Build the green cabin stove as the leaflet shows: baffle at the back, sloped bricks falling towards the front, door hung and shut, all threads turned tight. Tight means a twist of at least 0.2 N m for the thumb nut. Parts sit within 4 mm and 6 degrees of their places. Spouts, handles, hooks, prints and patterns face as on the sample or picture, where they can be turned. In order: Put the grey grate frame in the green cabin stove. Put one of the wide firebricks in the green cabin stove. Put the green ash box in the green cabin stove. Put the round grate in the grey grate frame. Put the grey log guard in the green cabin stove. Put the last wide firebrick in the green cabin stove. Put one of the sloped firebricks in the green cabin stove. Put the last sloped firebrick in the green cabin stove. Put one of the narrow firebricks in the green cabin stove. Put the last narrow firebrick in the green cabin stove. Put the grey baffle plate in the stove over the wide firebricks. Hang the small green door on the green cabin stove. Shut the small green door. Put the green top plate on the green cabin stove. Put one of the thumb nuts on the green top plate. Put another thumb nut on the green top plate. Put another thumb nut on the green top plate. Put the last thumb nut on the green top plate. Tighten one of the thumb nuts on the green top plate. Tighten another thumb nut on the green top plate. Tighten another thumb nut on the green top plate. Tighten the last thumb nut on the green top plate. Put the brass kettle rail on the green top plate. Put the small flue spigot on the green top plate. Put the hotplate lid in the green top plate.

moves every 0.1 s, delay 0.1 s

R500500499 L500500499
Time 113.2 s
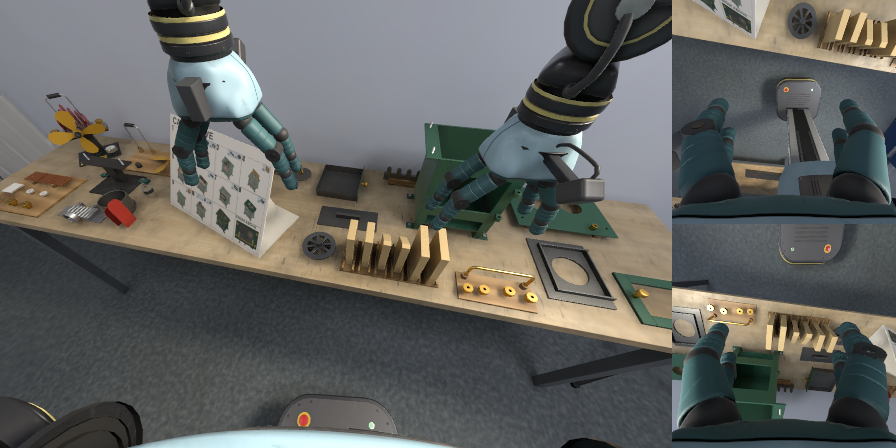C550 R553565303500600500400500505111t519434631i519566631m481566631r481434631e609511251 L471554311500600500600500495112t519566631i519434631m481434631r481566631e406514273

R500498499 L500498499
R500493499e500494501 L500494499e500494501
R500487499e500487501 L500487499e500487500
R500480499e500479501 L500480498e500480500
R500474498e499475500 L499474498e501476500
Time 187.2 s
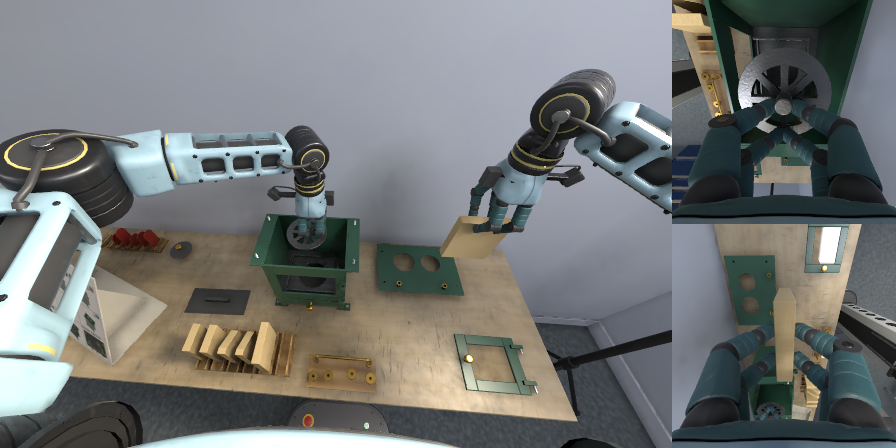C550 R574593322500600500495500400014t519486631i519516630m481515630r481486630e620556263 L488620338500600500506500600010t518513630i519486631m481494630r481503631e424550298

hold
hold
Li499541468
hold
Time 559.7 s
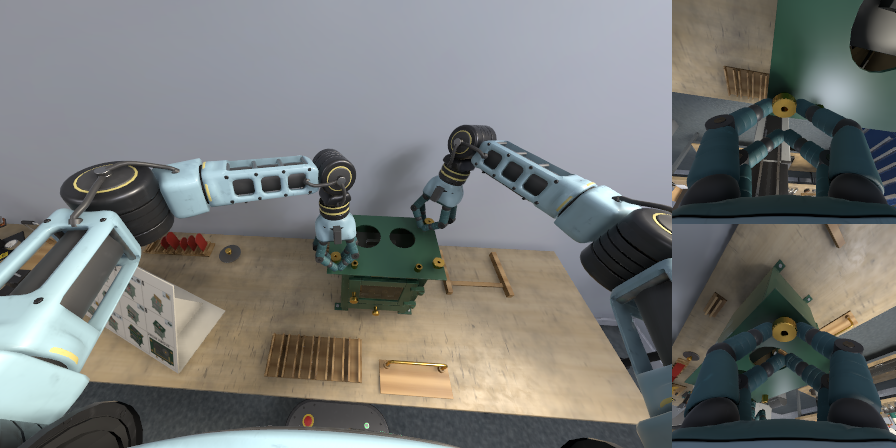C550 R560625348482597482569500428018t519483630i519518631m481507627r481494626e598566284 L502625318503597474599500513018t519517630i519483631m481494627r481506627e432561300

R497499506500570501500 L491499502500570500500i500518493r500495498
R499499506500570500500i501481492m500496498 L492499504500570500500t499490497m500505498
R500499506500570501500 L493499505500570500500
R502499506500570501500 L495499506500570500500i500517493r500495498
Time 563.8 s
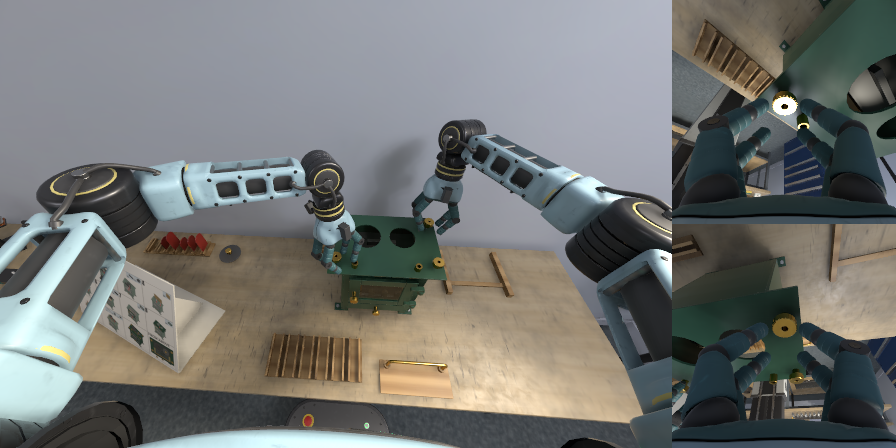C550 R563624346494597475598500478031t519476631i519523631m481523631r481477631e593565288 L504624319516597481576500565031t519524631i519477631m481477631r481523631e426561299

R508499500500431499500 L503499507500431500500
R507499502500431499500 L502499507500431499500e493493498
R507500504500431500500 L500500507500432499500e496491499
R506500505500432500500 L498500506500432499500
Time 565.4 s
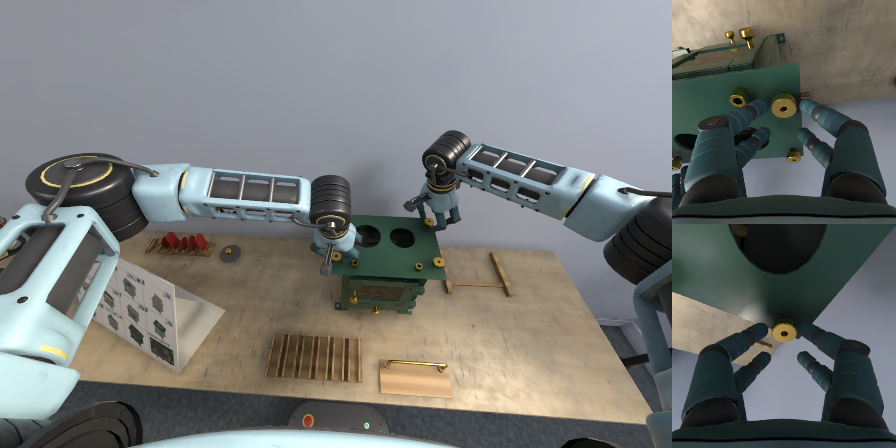C550 R567625352523597511458500591031t519476631i519523631m481523631r481477631e599560285 L502625327505597525402500520031t519524631i519477631m481477631r481523631e426558299

R500500498500507500500i500495500m500495500r500504500 L500500498500507500500t500495500i500505500m500505500r500496500
R500500497500514500500t500504500i500495500m500495500r500504500 L501500498500514500500t500495500i500505500m500505500r500496500
R500500496500526500500i500499500r500504501 L502500498500526500500t499500500i500501500r500496500
R501499494500538500500t500504501i500500499 L504500497500539500500t500490496i500516494m500515494r500486495
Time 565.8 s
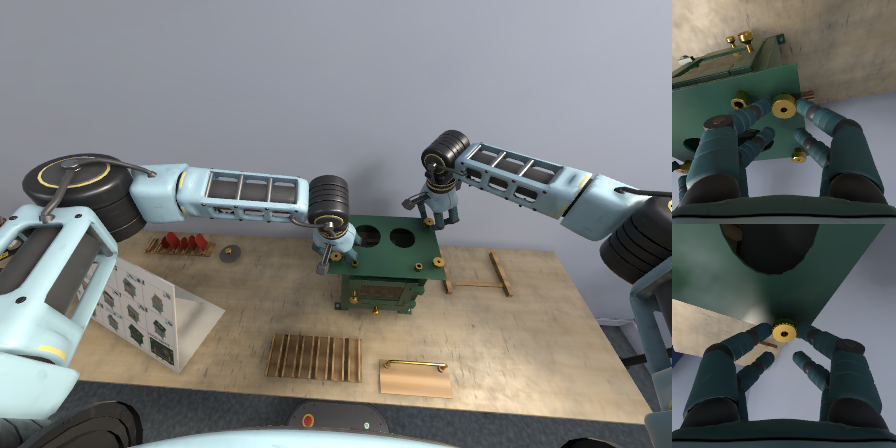C550 R567625352524597509465500594022t519480631i519519631m481518631r481481631e599560285 L503625327507597525404500527021t519519631i519481631m481482631r481519631e425558299

R500499492500552499500t500504499i500491497m500492497r500507498 L505499496500552500500t500482492i500530485m500527486r500473487
R499499491500561499500t500512495i500476490m500479491r500520491 L505499494500561500500t500479490i500533481m500528483r500472484
R497499491500567499500t500518491i500467484m500472485r500527485 L504499492500567500500t500482492i500529485m500516491r500484491
R495499490500569500500t500515493i500473487m500482490r500518490 L503499491500569499500t500482493i500527487m500513493r500487493
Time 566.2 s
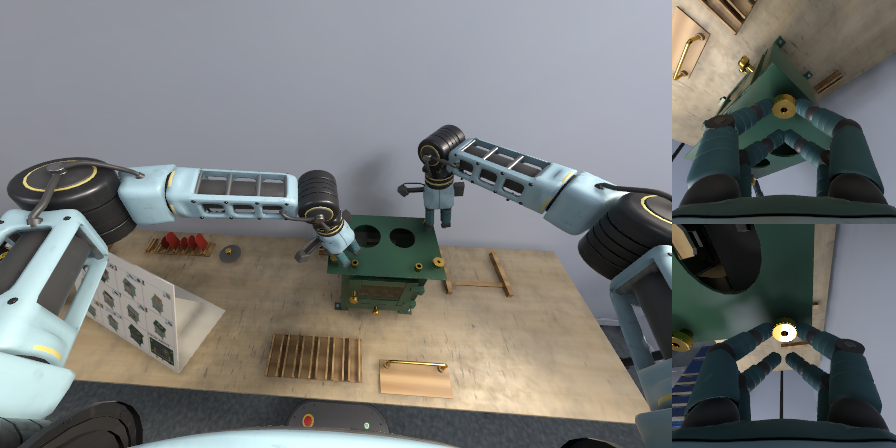C550 R568625349525597492529500596018t519483630i519518631m481505627r481493628e594562288 L505625325520597515440500580017t519517630i519483631m481495626r481506626e421558297

R494499491501570500500t500514494i500475489m500488494r500512494 L502499490500570499500t500484494i500526488m500512494r500488494
R492499492500570500500t500513496i500477491m500491496r500509496 L500499490500570499500t500485494i500525489m500511495r500489495
R491499494500570500500t500512496i500479491m500492496r500508496 L498499489501570500500t500485495i500524490m500510496r500490496
R491499495500569500500t500511496i500479492m500493496r500508496 L496499490501571500500t500486495i500522490m500509496r500491496
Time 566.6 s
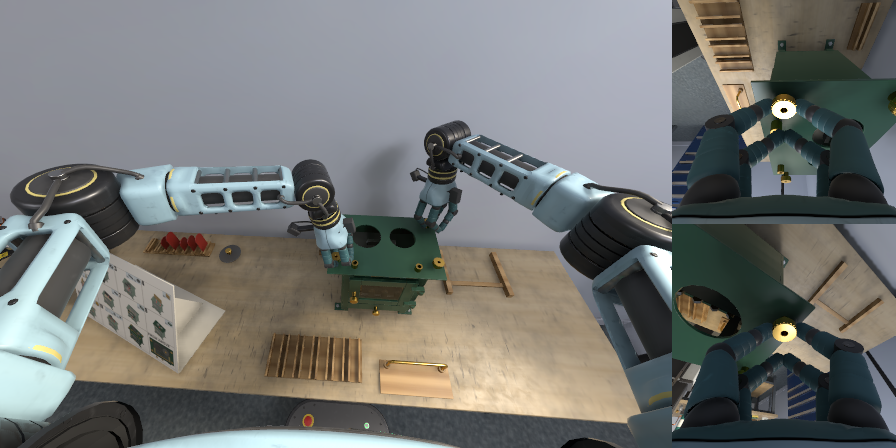C550 R565625347511597477590500543018t519484630i519518631m481505627r481493628e591564289 L506625322525597495518501598017t519517630i519483631m481495627r481506627e420560297

R491499497500569500500t500509497i500481493m500494498r500506498 L495499491501571500500t500487495m500508496r500492496e521502506
R491499499500570500500t500508497i500483494m500496498r500504498 L493499492500571500500t500488496i500519492m500506497r500494497e523500506
R491499501500570500500t500508498i500484495m500497499r500503499 L492499493500570500500t500489497i500517493m500504498r500496498e525499506
R491499502500570501500t500507498i500485495r500503499 L491499495500570500500t500490497i500516494r500497499e525500505
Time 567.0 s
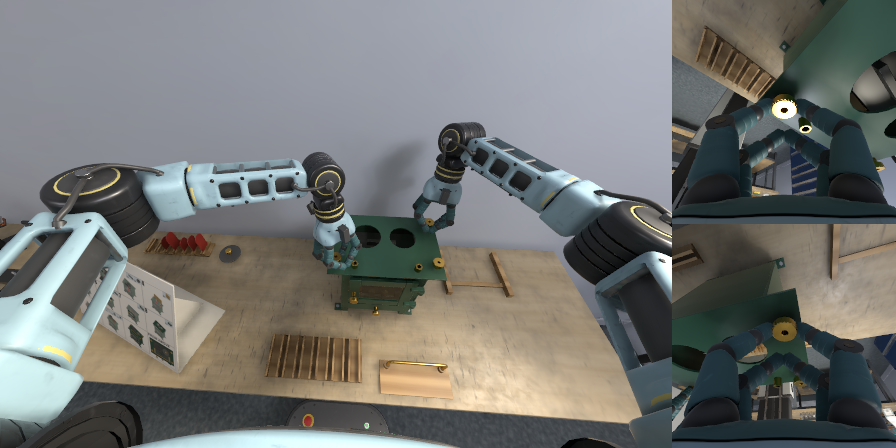C550 R562625346493597475596500472018t519483630i519518631m481505628r481493628e593566287 L504625319515597480580500561018t519517630i519483631m481495627r481507627e426561298

R492499504500570501500m500498499r500502499 L491499496500570500500i500515494m500503499r500497499e526497505
R494499505500570501500t500507498i500487496m500499500e522502484 L490499498500570500500t499491497i500514495m500502499r500498499
R495499506500570500500t500506498i500488496r500501500 L490499500500570500500t499492498i500514495m500501500r500499500
R497499506500570500500m500501500r500501500 L491500502500570500500t499493498i500513496m500500499
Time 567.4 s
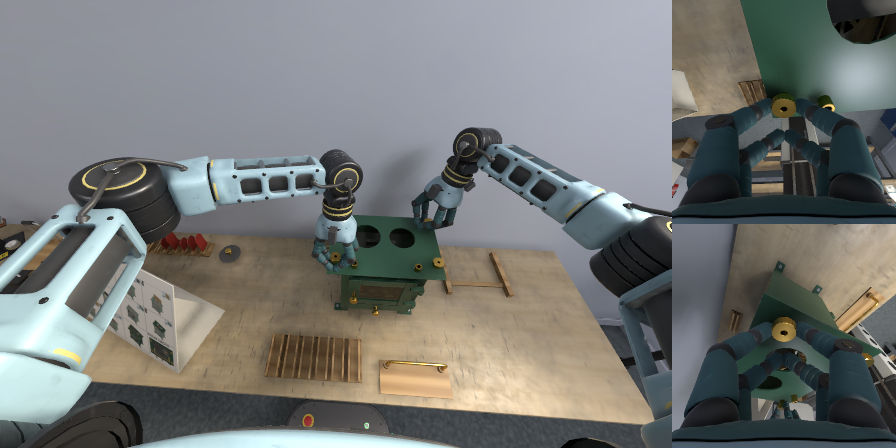C550 R559625349476597491534500406019t519482631i519518631m481506628r481492628e600568283 L500625318493597475596500472018t519517631i519483631m481494627r481507628e434560300

R498499506500570501500i500489497r500499500 L492500503500570500500t500493498i500512496m500499500r500501500
R500499506501570501500 L493499505500570500500t500494498i500511496
R502499506501570501500 L494499506501570500500t500495498i500511496m500499501r500502500
R504499505500570501500i500489496m500498499r500502499 L496500507501570500500m500499501
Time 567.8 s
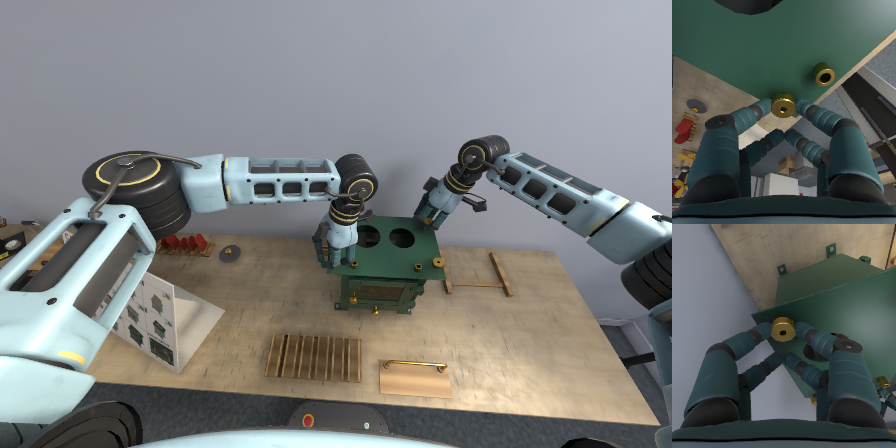C550 R559625352477597510462500407019t519482631i519517631m481507628r481491629e606567278 L498625320479597486553499415019t519517631i519482632m481493628r481508628e438558301

R505500504500570501500t499508498i500487496m500497499r500503499 L498500507501571500500
R506500503500570500500t499509497i500487495 L499500508500571501500t500493498i500514495m500502499r500498499
R507499501500570500500m500497499r500503499 L501499507500570501500t500492498i500516494m500504498r500496499
R507499499500569500500i500488496m500498499 L503499506500569500500t500491497m500505497r500495498
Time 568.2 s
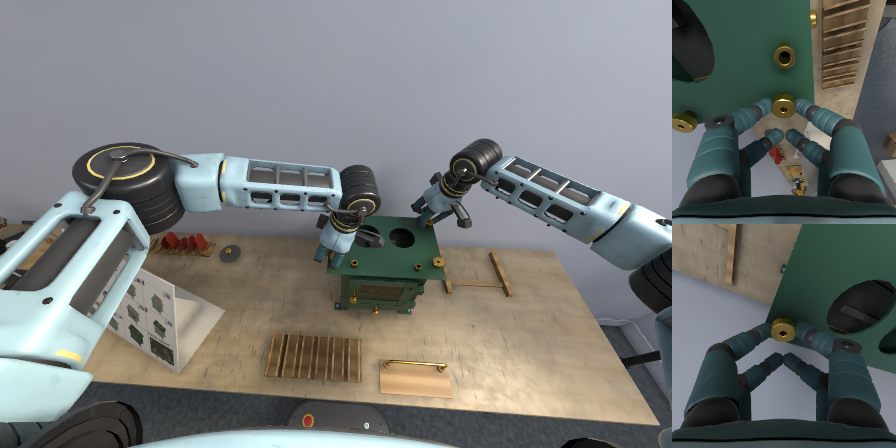C550 R562625355494597525403500475019t518482631i519517631m481506628r481492628e608567277 L497625324476597510462500407019t519517631i519482632m481493628r481509628e438556301

R506499498501563500500 L504500505500563500500m500503499
R505500496501554500500t501508498m500499500r500502500e488499511 L504500503500554500500t500493497i500515494m500502499r500498499
R503500497501536500500 L503500501501535500500t500493498i500514495m500501500r500499500
L501500500500518500500m500501500
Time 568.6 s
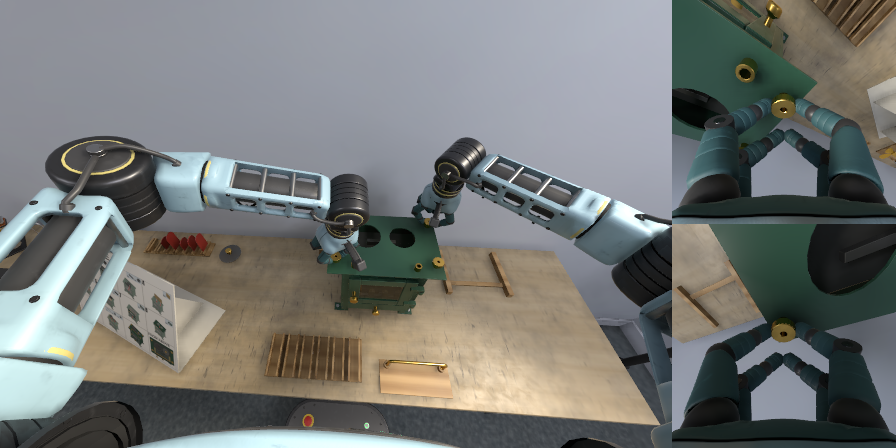C550 R565625354512596524411500545019t518482631i519517631m481506628r481492628e605567280 L500625326488597523411500455018t519517631i519482631m481494627r481507627e433553301

Rt500507497i500489496r500501499
R499500498t500506498i500490497m500501500r500499500 Lm500502499
Rt500505498i500491497r500498500 Lm500501499
Rt500506498i500490497r500499500 Lt499493498i500513496r500500499
Rt500507498i500488496m500498499r500502499 Lt499494498i500512496m500499500r500501500
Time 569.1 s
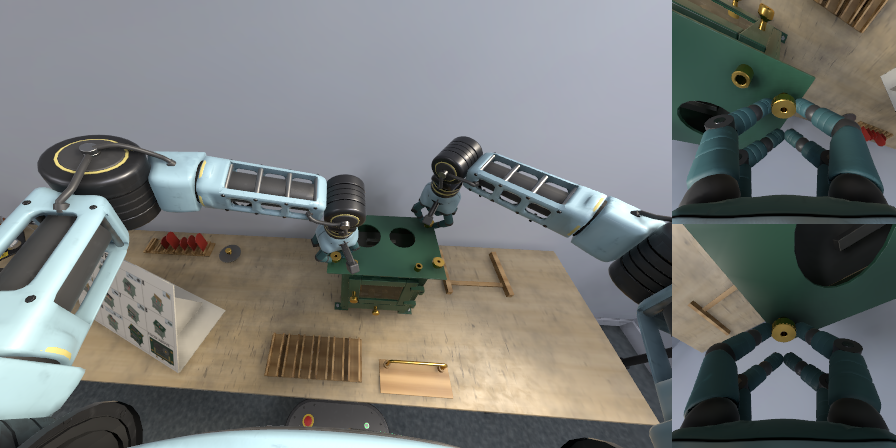C550 R566625354514596522415500553019t519482631i519518632m481507628r481491629e604567280 L500625327490597524407500464019t519517631i519482631m481494628r481508628e432553301

Rt500506498i500490497 Lt500495499i500509497
R499499499500499500500t500502500i500497499m500499500r500501500 L499499499501499500500t500498499i500503499r500499500
R498499499500497500500t500499500i500501500m500502500r500498500 L499499499501496500500t501501500i500499500r500501500
R498498499500489500500t500497500i500503500m500504501r500496501 L498498498500489500500t500503500i500497500m500497500r500503500
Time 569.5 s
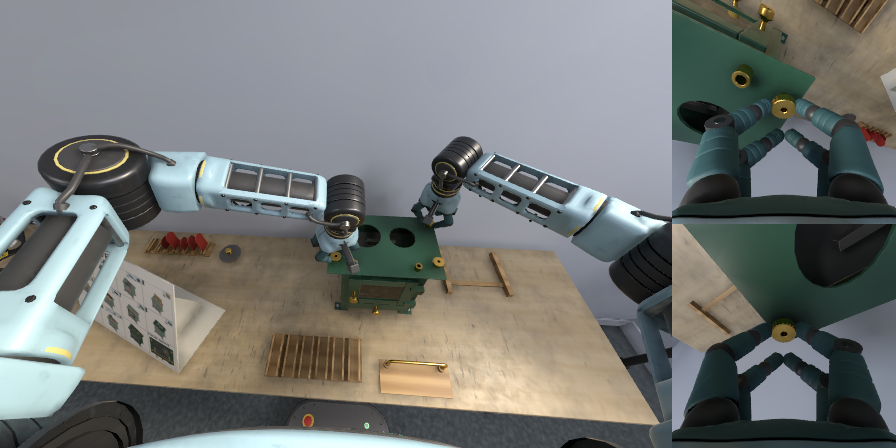C550 R566625354514596522415500553019t518482631i519518632m481506628r481492628e604567280 L500625327490597524407500463019t519517631i519482631m481493628r481509628e432553301

R497498500500479500500t500495500i500505500m500506501r500494501 L497498498500480499500t500505500i500495500m500495501r500505501
R495497501500466500500t500493500i500506500m500513502r500489502 L495498497500467499500t500507500i500494500m500488502r500510502
R494497501500455500500t500497500i500504500m500512502r500489502 L494498495500455500500t500503500i500497500m500488503r500511503
R493497500500445500500m500510501 L494497494500444500500m500489502r500509502
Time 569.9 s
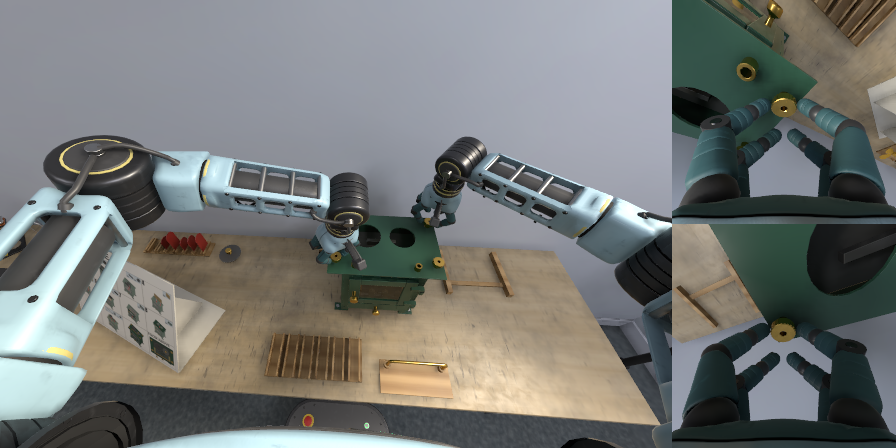C550 R565625354510597524408500539027t518478631i519521632m481510629r481488629e606567279 L499625326487597522414500449027t519521631i519478632m481490628r481512628e434553301

R492497498500438500500i500500499m500506501r500495501 L495497492500437500500r500506501
R491498497500434500500t500501500 L496498491500433500500m500496501r500504501
R491498495501432500500r500498500 L497499490500432500500
R492499494501431500500 L499499491500432500500
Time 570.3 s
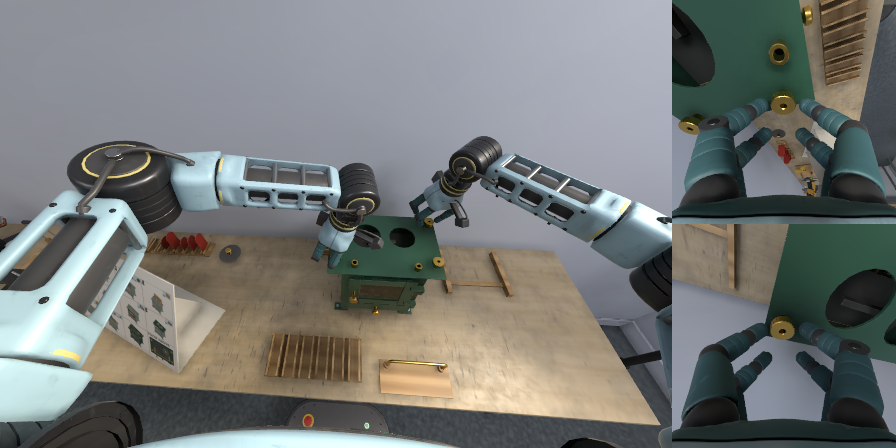C550 R562624355491597524406500465031t518476631i519524631m481522631r481478631e608567277 L497624324476597507473500404031t519523631i519476632m481478630r481522631e438556301

R493499493501431500500m500501500 L500500490500432500500e502507500
R494499492501431500500 L502500491500432500500e499505500
R496499491501431500500 L503500492500432501500
R498499490501431500500 L505500493500432500500
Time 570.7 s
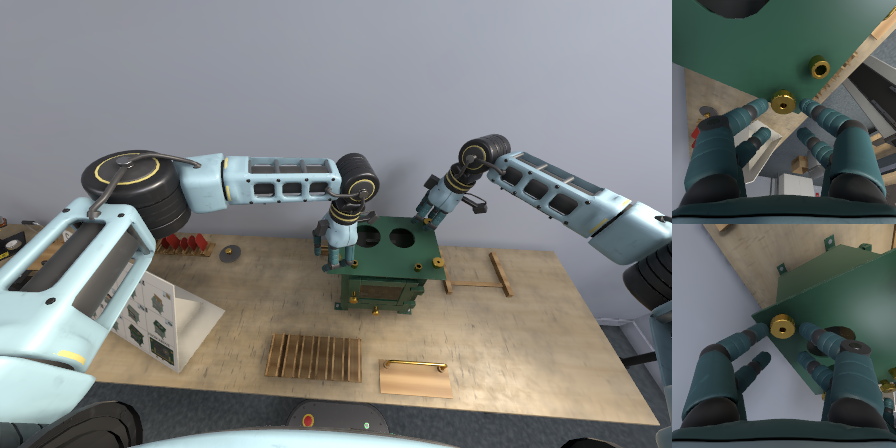C550 R559624352476597510462500408031t518476631i519524631m481523631r481477631e606567278 L498624320478597486552500415031t519523631i519476632m481477631r481523631e438558301

R499499490500431500500 L506499494500432500500
R501499490500432500500 L507499496500432500500
R502499491500432499500 L507499497500431500500
R504499492501431499500 L507499499500431500500
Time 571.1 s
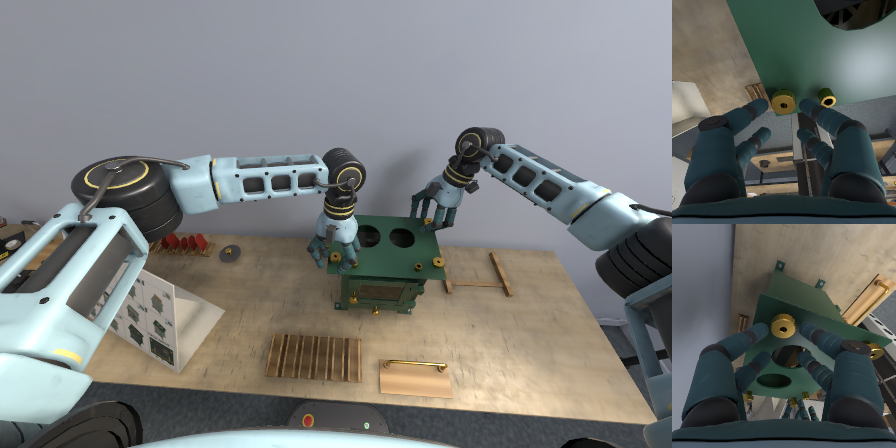C550 R560624349476597489541500409031t518476631i519524631m481523631r481477631e600567283 L501624318495597475598500479031t519523631i519476632m481477631r481523631e434560301

R506499493501431500500 L507499501500431500500
R507498494500431500500 L507499503500432499500
R508499496500432500500 L506499504500432499500
R508499498500432499500 L505499506500432499500
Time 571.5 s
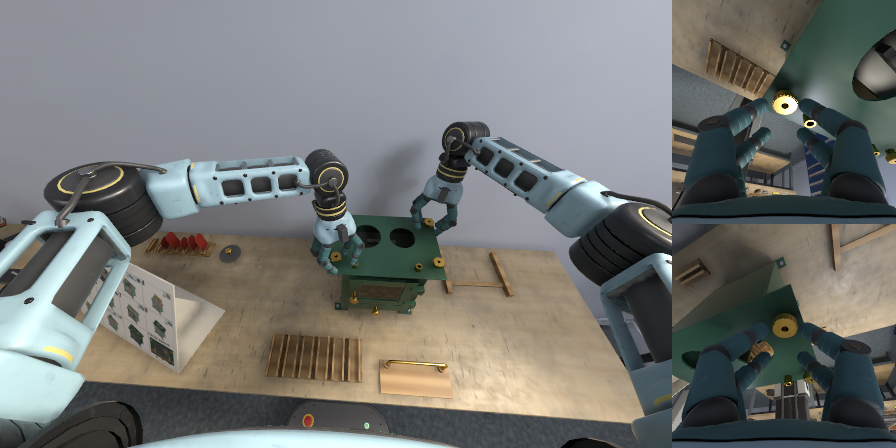C550 R562624346491597476595500468031t518476631i519524631m481523631r481477631e593566287 L504624319514597479582500557031t519523631i519476632m481477631r481523631e426561299

R508499500500432499500 L503499507500431499500e486494496
R507499501500431499500 L502500507499431500500e489490497
R507499503500431500500 L501500507499431499500e493491498
R507500504500431500500 L499500507500432499500
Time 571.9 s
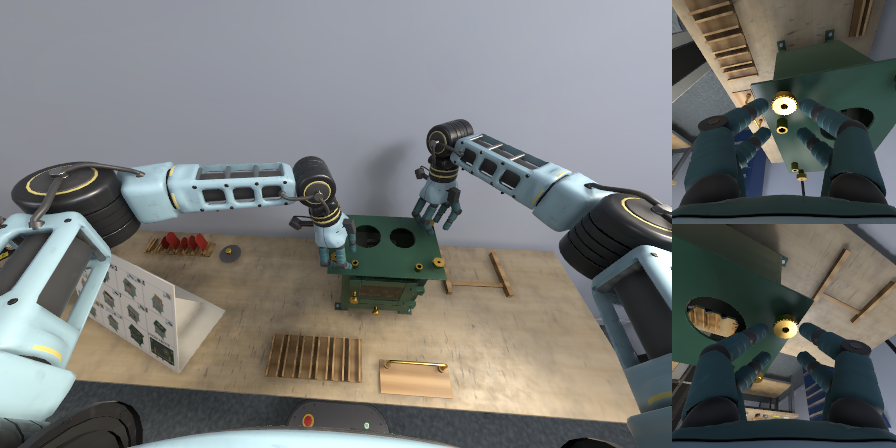C550 R565624347512597477588500547031t518476631i519524631m481523631r481477631e591564289 L506624322525597497514499599031t519523631i519476632m481477631r481523631e421559297

R506500506500432500500 L497500507500432500500
R503501506500432500500 L495501506500432500500
R501501507500433500500 L494501505500432500500
R499502506500438499500 L494501503500438499500
